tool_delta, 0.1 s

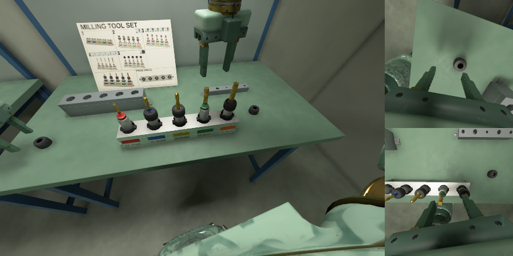R 63 173 349, 0 100 0, 92 0 40, 62. L -541 335 225, 1 100 -1, -23 2 97, 62. Base. Camera 419, 0 78 63, 100 0 0

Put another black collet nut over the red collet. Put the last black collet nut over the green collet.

R497548504499499482500 L506525525499501489500 B500500500
